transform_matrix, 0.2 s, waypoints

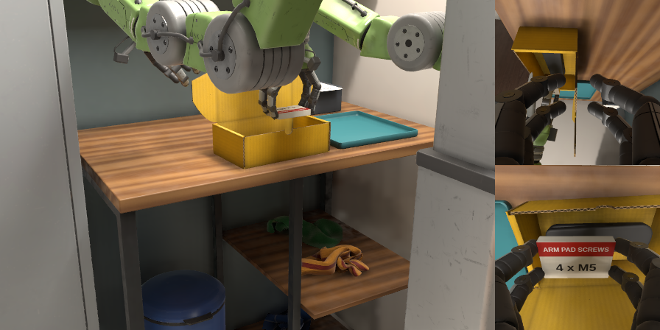R 570 -82 904, 14 1 -99, -5 100 0, 79, tips 19 -49 147, 18 46 146, -18 45 147, -18 -49 146. L 641 133 990, 4 -64 -76, 100 7 -1, 26, tips 19 21 146, 18 -21 146, -18 -21 146, -18 21 146. Base. Camera -495 560 1183, 85 -43 -32, -45 -89 -1
right matrix: -0.989 -0.051 0.140 0.570 -0.051 0.999 0.007 -0.082 -0.140 0.000 -0.990 0.904; gripper: 0.079; thumb: 0.019 -0.049 0.147; index: 0.018 0.046 0.146; middle: -0.018 0.045 0.147; ring: -0.018 -0.049 0.146
left matrix: -0.060 0.997 0.042 0.641 0.761 0.073 -0.645 0.133 -0.646 -0.006 -0.763 0.990; gripper: 0.026; thumb: 0.019 0.021 0.146; index: 0.018 -0.021 0.146; middle: -0.018 -0.021 0.146; ring: -0.018 0.021 0.146
base: 0.000 0.000 0.000

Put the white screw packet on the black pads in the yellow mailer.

right matrix: -0.992 -0.032 0.118 0.574 -0.031 0.999 0.008 -0.051 -0.119 0.004 -0.993 0.884; gripper: 0.065; thumb: 0.019 -0.041 0.147; index: 0.018 0.030 0.145; middle: -0.018 0.029 0.145; ring: -0.018 -0.030 0.145
left matrix: -0.068 0.997 0.047 0.642 0.763 0.083 -0.641 0.133 -0.643 -0.008 -0.766 0.990; gripper: 0.027; thumb: 0.019 0.020 0.146; index: 0.018 -0.022 0.147
base: -0.001 -0.001 0.000
